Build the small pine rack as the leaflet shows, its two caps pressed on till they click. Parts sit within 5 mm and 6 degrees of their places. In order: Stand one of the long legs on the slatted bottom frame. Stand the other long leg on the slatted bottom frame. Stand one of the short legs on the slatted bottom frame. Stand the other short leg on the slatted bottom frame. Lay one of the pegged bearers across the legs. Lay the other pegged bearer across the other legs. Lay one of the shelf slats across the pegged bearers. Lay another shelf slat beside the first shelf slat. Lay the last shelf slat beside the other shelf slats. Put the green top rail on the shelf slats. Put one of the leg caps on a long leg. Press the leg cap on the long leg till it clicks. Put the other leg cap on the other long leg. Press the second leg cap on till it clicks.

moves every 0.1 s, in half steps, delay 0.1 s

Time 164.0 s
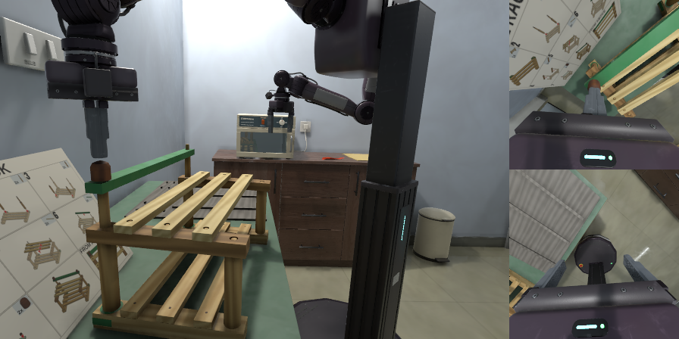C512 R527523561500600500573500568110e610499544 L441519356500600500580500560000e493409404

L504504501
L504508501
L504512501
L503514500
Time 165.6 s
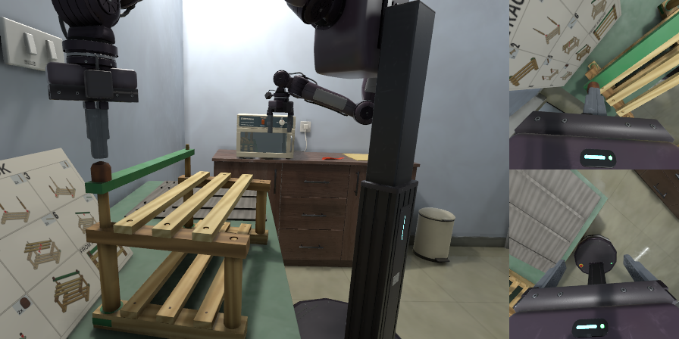C512 R526523560501600500573500568110e610499545 L440518358500600500578500562000e493409404

L496474586500476500540
L492492605501470501535e518488493
L489512613501468501500e511504492
L487526617500468500500e499516496
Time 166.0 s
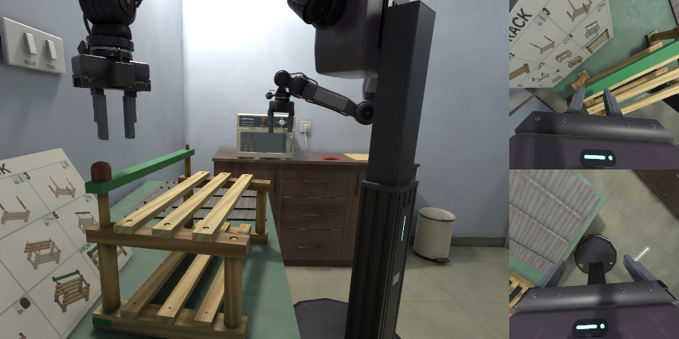C512 R527523561500600500573500568110e610499544 L438514379500600500564500577041e498401403

L489536619500470500500e487526499
L490542617500472500500
L492546616500472500500
L490550615501472499500
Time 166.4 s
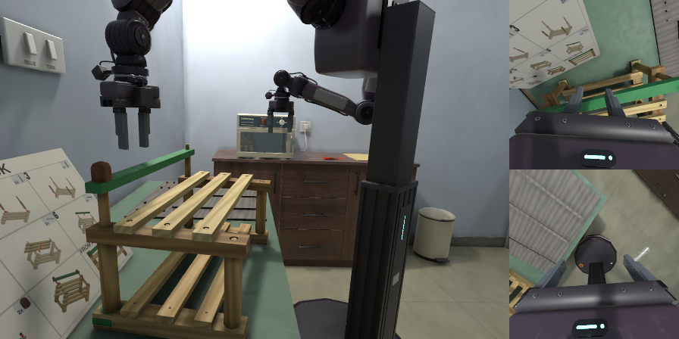C512 R527523561500600500573500568110e610499544 L435523405500600500545500589041e496406402

L489554613500474500500
L490556612501474501500
L492558610501474501500
L490558609500474500500
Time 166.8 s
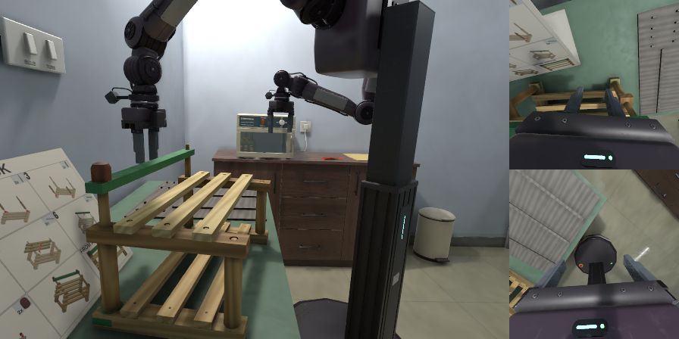C512 R527523561500600500573500568110e610499544 L432535429500600500526500597041e487415407

L490558609500472500500
L490558609499472501500
L492558610499472501500
L492558607501472501500
